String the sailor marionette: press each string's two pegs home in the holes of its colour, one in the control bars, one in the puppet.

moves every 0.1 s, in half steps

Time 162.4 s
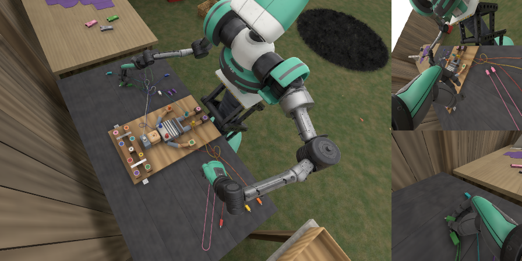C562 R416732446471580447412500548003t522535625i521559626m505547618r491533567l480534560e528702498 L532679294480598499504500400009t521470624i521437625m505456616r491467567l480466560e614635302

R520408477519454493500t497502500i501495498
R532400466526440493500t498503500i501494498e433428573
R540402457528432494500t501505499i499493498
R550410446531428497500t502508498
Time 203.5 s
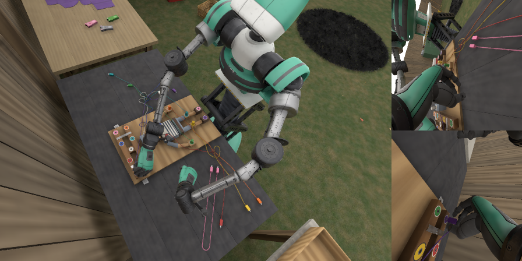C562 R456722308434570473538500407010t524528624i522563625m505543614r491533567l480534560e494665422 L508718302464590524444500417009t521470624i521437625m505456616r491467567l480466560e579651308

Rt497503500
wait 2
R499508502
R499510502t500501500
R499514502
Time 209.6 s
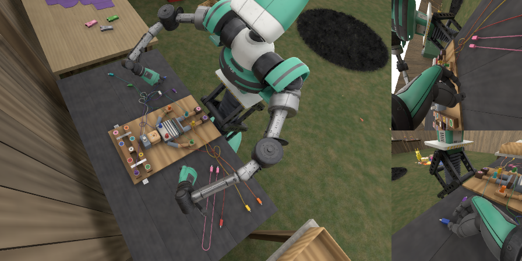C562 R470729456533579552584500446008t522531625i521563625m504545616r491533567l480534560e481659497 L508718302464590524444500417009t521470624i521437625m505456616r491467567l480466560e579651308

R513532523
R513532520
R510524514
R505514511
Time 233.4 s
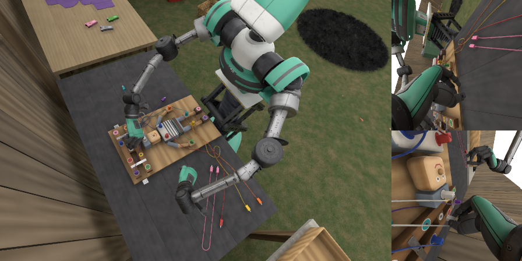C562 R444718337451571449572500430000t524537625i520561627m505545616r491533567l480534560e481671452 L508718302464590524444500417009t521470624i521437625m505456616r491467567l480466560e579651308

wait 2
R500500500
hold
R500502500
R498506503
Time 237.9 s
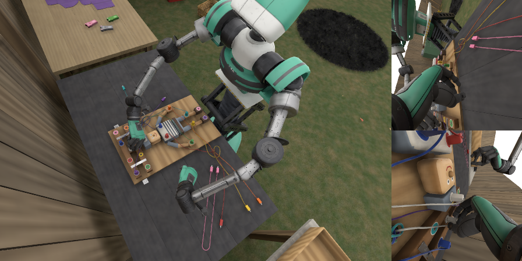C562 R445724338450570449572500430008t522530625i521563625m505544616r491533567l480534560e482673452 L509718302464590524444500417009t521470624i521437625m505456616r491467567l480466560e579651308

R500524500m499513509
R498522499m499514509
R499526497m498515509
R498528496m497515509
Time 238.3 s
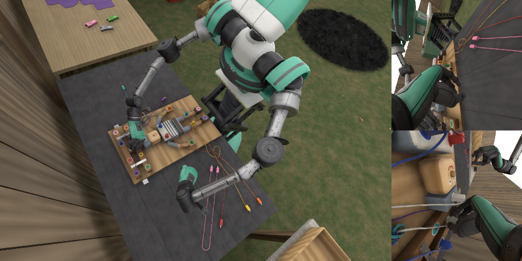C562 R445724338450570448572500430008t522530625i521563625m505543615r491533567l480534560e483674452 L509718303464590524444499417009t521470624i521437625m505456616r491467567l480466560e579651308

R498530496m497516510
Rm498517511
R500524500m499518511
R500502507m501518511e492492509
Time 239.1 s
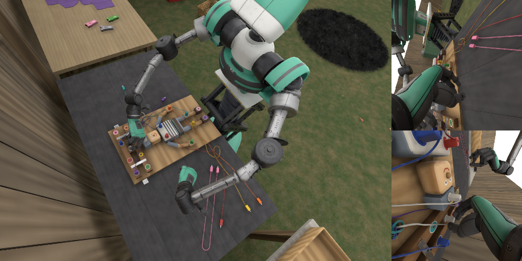C562 R445722339451571449572500430016t522530625i521563626m506559625r491533567l480534560e481672454 L508718302464590524444500417009t521470624i521437625m505456616r491467567l480466560e579651308

Rm498486492
Rm499489493
Ri501500499
hold
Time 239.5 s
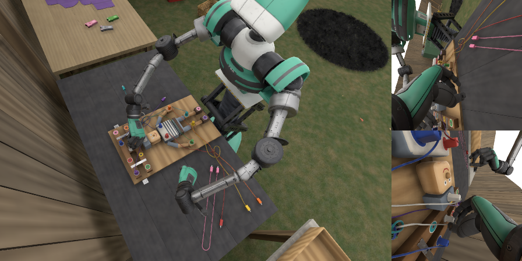C562 R445722339451571449572500430009t522530625i521563626m505546617r491533567l480534560e481671454 L508718302464590524444500417009t521470624i521437625m505456616r491467567l480466560e579651308

R499498502m500499499
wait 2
Ri499499501
hold
Ri498498501
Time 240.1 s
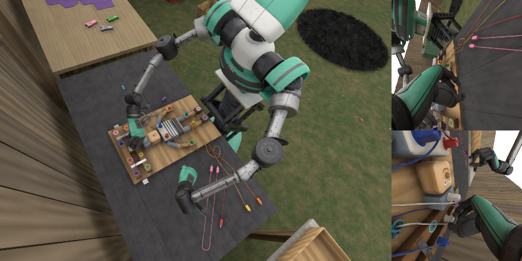C562 R445721339451571449572500430009t522530625i521564626m505545616r491533567l480534560e481671454 L508718302464590524444500417009t521470624i521437625m505456616r491467567l480466560e579651308

R506492506i499497499
R516476515500502500500
R514462538504516498500i501501500
R500460565507534493500i501502500
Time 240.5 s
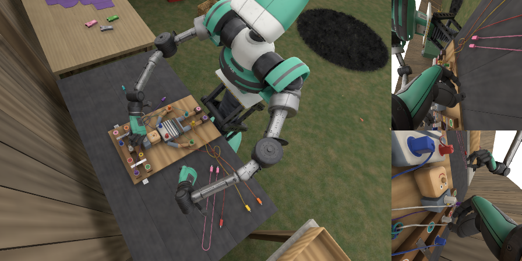C562 R447717343449571452569500428008t522530625i520562625m505545616r491533567l480534560e479669460 L508718302464590524444500417009t521470624i521437625m505456616r491467567l480466560e579651308

R480470592509552487500
R469484609509564482500
R462494616508570481500
R459496617506572480500
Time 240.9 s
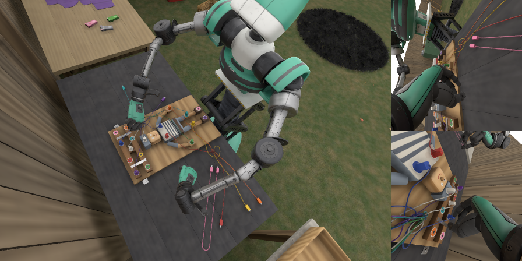C562 R441713364443579478535500406009t522530625i521563625m505545616r491533567l480534560e477665477 L508718302464590524444500417009t521470624i521437625m505456616r491467567l480466560e579651308

R456498617504572479500
R455498619502572479500
R453500622500572478500
R453500622497572479500
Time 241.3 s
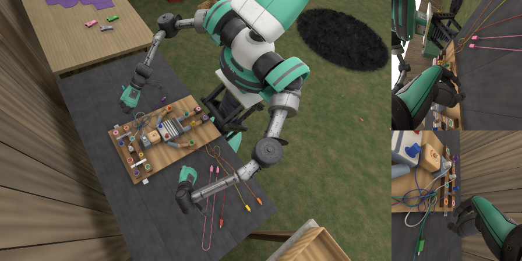C562 R433713389450586506487499401009t522530625i521563625m505545616r491533567l480534560e480665491 L508718302464590524444500417009t521470624i521437625m505456616r491467567l480466560e579651308

R453504622496572481500
R453510622493572481500
R454518621492572480500
R455530619488572482500
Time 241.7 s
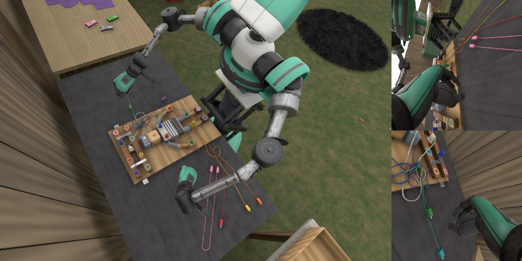C562 R424715414469593521442499419009t522530625i521563625m505545616r491533567l480534560e484662502 L508718302464590524444500417009t521470624i521437625m505456616r491467567l480466560e579651308

R459538609488566485500e515484536
R466540592491556489500
R474532569493540493500
R483526548495526497500
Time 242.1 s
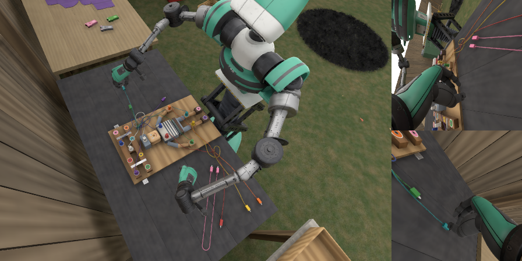C562 R419722431485596523417500445009t522530625i521563625m505545616r491533567l480534560e487660507 L508718302464590524444500417009t521470624i521437625m505456616r491467567l480466560e579651308

R489516531
R496506514500504500500
R499502504
hold
R500500500500500500500
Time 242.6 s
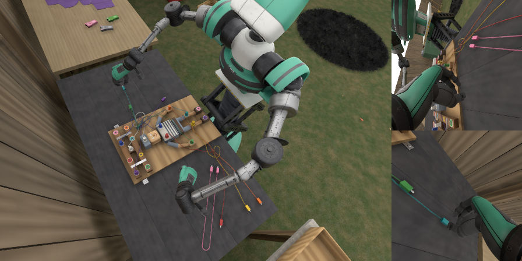C562 R417724437487596523412500452009t522530625i521563625m505545616r491533567l480534560e488660509 L508718302464590524444500417009t521470624i521437625m505456616r491467567l480466560e579651308

R500502500
R501518503
R500536507
R499542509
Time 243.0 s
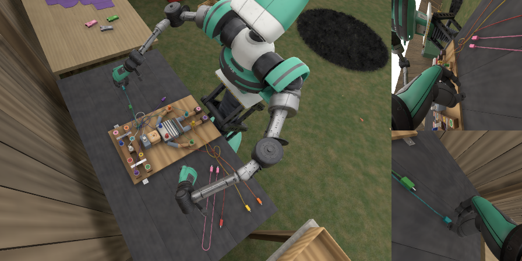C562 R417729438487596523412500452009t522530625i521563625m505545616r491533567l480534560e488661508 L508718302464590524444500417009t521470624i521437625m505456616r491467567l480466560e579651308

R497534508
R498524506
R498514503
hold
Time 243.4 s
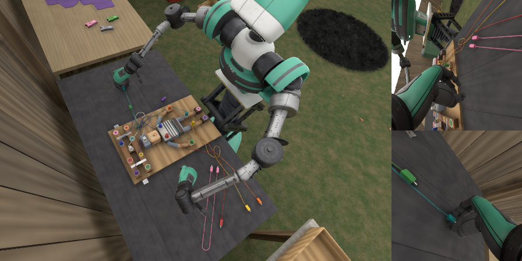C562 R416734439487596523412500452009t522530625i521563625m505545616r491533567l480534560e488662508 L508718302464590524444500417009t521470624i521437625m505456616r491467567l480466560e579651308

R500500500
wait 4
Rt499505500i500496500
hold
Ri500496500
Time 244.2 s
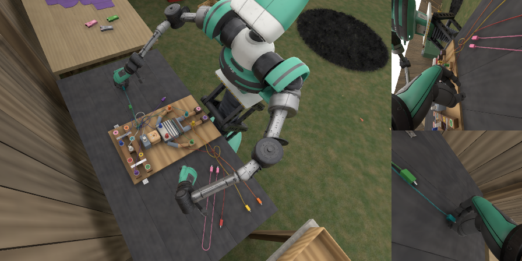C562 R416733439487596523412500452004t521534625i521561625m505545616r491533567l480534560e488662508 L508718302464590524444500417009t521470624i521437625m505456616r491467567l480466560e579651308

Rt500503500i500496500
Rt500504500
Rt500505499i501496500
Rt501506498i501495499
Rt502507497i500493498
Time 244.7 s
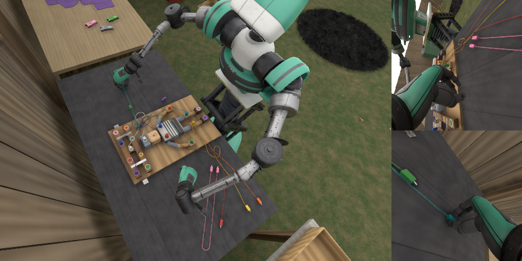C562 R416733439487596523412500452002t521535625i522559627m505545616r491533567l480534560e488662508 L508718302464590524444500417009t521470624i521437625m505456616r491467567l480466560e579651308

Rt502507497i499492497
Ri498492497
hold
hold
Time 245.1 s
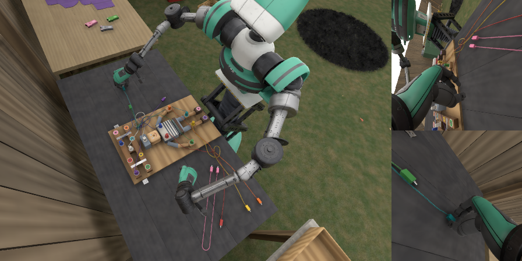C562 R416733439487596523412500452002t523535624i521559626m505545616r491533567l480534560e488662508 L508718302464590524444500417009t521470624i521437625m505456616r491467567l480466560e579651308

hold
hold
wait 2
R501476498500496500500
R502456497500490500500
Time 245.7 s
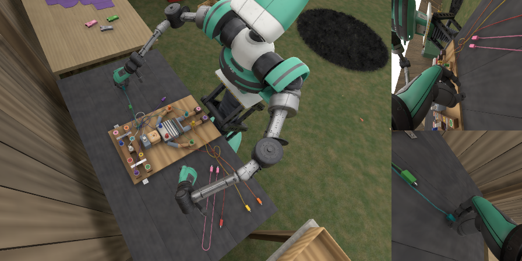C562 R416731439487596523413500450002t523535624i521559626m505545616r491533567l480534560e488662508 L508718302464590524444500417009t521470624i521437625m505456616r491467567l480466560e579651308

R501448496500470500500
R502458494500448500500
R501462491500432500500
R500464486500426500500
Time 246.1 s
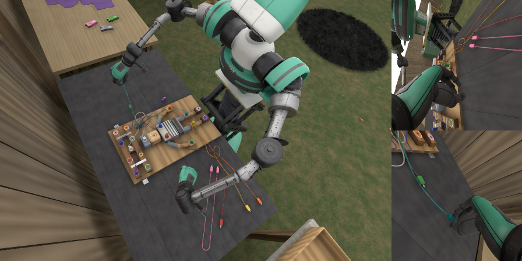C562 R416722437480596517436501423002t523535624i521559626m505545616r491533567l480534560e489656513 L508718302464590524444500417009t521470624i521437625m505456616r491467567l480466560e579651308

R498464482500422500500
R497470479500422500500
R497490479497422501500
R495514478497422501500
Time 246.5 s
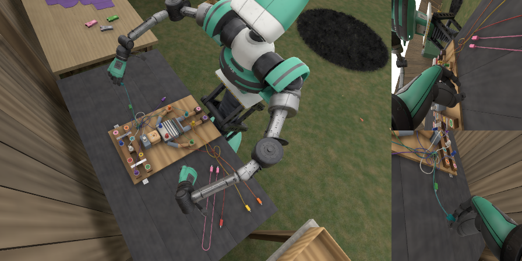C562 R415719432474597505484500401002t523535624i521558626m505545616r491533567l480534560e488654512 L508718302464590524444500417009t521470624i521437625m505456616r491467567l480466560e579651308

R496530481500422500500
R496534481500422500500
R498530484499432502500
R499526487499444502500
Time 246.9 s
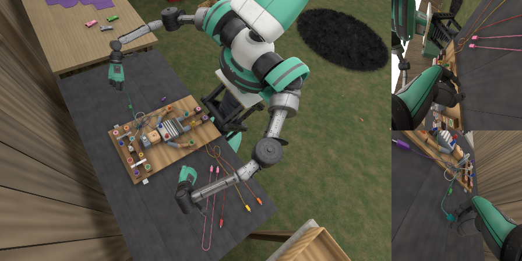C562 R415725428475597491532500405002t523535624i521558626m505545616r491533567l480534560e484662500 L508718302464590524444500417009t521470624i521437625m505456616r491467567l480466560e579651308

R498524489499460502500
R498526489500474500500
R500526493
R499526497502496501500
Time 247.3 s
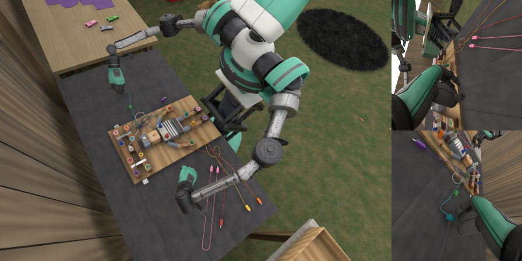C562 R415730426477597487547499412002t523535624i521559626m505545616r491533567l480534560e481666492 L508718302464590524444500417009t521470624i521437625m505456616r491467567l480466560e579651308

R500520500
R500514500
R500508500
hold
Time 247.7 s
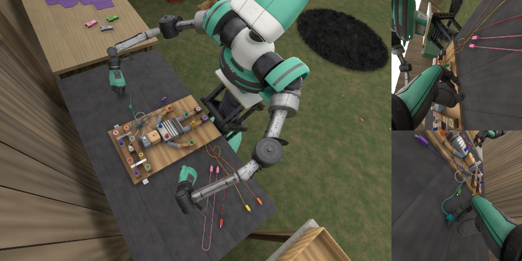C562 R414733426477597488547500412002t523535624i521558626m505545616r491533567l480534560e481667490 L508718302464590524444500417009t521470624i521437625m505456616r491467567l480466560e579651308

hold
hold
Rt502493500i500504500
Rt503492499
Rt504492499i499504500
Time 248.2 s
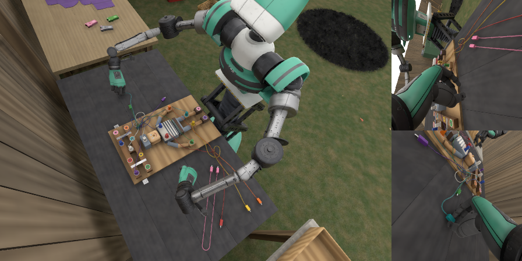C562 R414733426477597488547500412007t525530624i521561626m505545616r491533567l480534560e481667490 L508718302464590524444500417009t521470624i521437625m505456616r491467567l480466560e579651308

Rt500497500i500503500
Rt497502501
Rt496503501
Rt497503501i501500500
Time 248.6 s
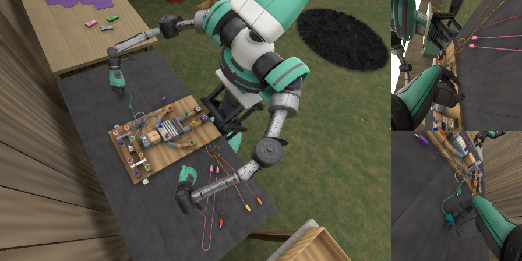C562 R414733426477597488547500412010t523529624i520564626m505545616r491533567l480534560e481667490 L508718302464590524444500417009t521470624i521437625m505456616r491467567l480466560e579651308

hold
Rt499501500
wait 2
R509480501500504500500e500484522
R514462500501510498500
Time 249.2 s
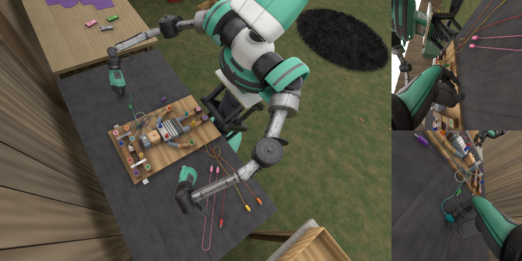C562 R414733426477597488547500412009t522531625i521564626m505545616r491533567l480534560e481666491 L508718302464590524444500417009t521470624i521437625m505456616r491467567l480466560e579651308

R512462500503530492500
R507480500504548486500
R503490499503564481500
R503492499503570478500
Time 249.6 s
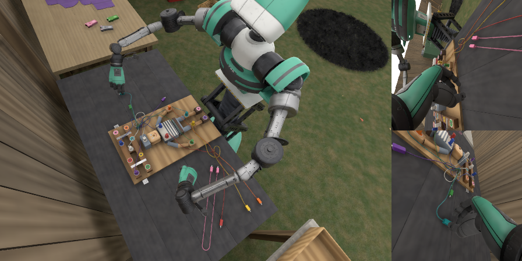C562 R417727427482598497519500402009t522531625i521564626m505545616r491533567l480534560e483662499 L508718302464590524444500417009t521470624i521437625m505456616r491467567l480466560e579651308

R502492501500574478500
R502492501498574477500
R502492501495574478500
R502492501493574478500
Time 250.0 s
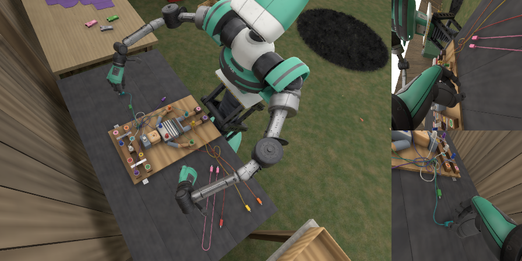C562 R417726427497600501469500405009t522531625i521564626m505545616r491533567l480534560e485660504 L508718302464590524444500417009t521470624i521437625m505456616r491467567l480466560e579651308

R502494504489574481500
R503494507488574482500
R506494506485574483500
R506492506484574485500
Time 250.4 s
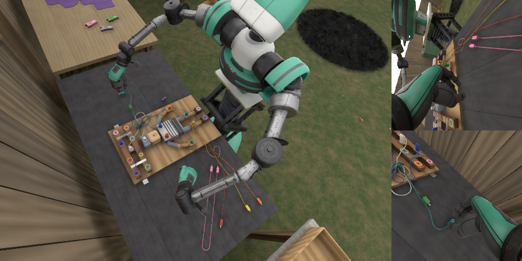C562 R418725428506600494431500427009t522531625i521564626m505545616r491533567l480534560e487657509 L508718302464590524444500417009t521470624i521437625m505456616r491467567l480466560e579651308

R506496506482574488500
R507496507481574490500e511488519
R507498507479574491500
R507498507480574494500
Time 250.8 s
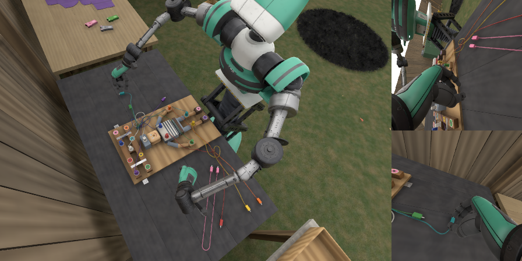C562 R420724428506597475403500476009t522531625i521564626m505545616r491533567l480534560e489655513 L508718302464590524444500417009t521470624i521437625m505456616r491467567l480466560e579651308

R509502508478574497500
R510502507478574500500
R510506507479574503500
R509506504480576506500
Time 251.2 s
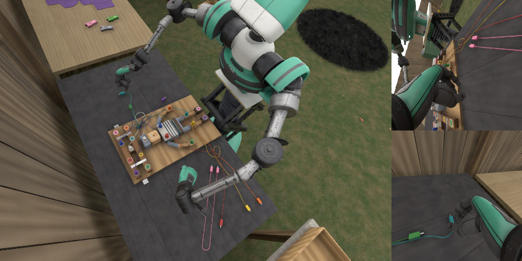C562 R421724429490592463403500526009t522531625i521564626m505545616r491533567l480534560e490658513 L508718302464590524444500417009t521470624i521437625m505456616r491467567l480466560e579651308

R511508502480576508500
R511508502482574510500e494546462
R512508500483574511500e493552452
R512508500486572514500e494556443
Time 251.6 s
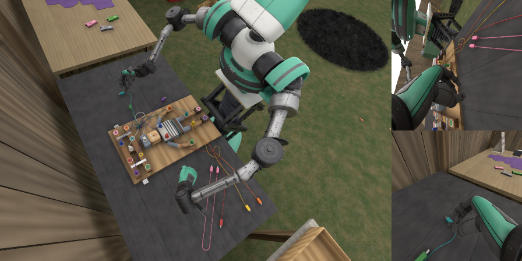C562 R422725430464585463428500570009t522531625i521564626m505545616r491533567l480534560e490667506 L508718302464590524444500417009t521470624i521437625m505456616r491467567l480466560e579651308

R513508499488564514500e495556442
R510510499492554512500e497546446
R509510501494538508500
R511510502497524505500
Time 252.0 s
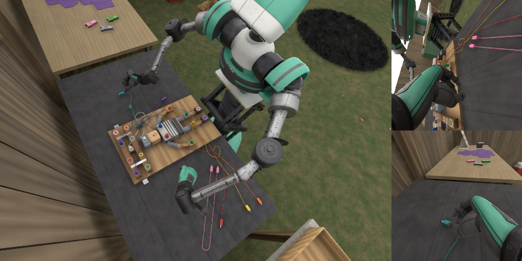C562 R423726430444579475459500591009t522531625i521564626m505545616r491533567l480534560e489676496 L508718302464590524444500417009t521470624i521437625m505456616r491467567l480466560e579651308

R509510504
hold
hold
hold
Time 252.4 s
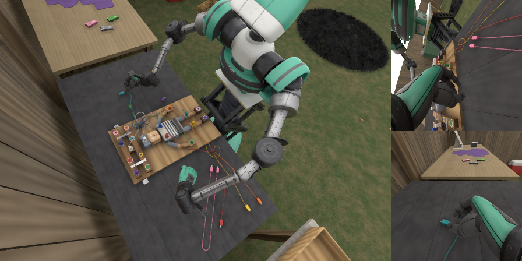C562 R424728431443579477463500593009t522531625i521564626m505545616r491533567l480534560e490678495 L508718302464590524444500417009t521470624i521437625m505456616r491467567l480466560e579651308

R490516493
R482532488
R477538487
R481528490
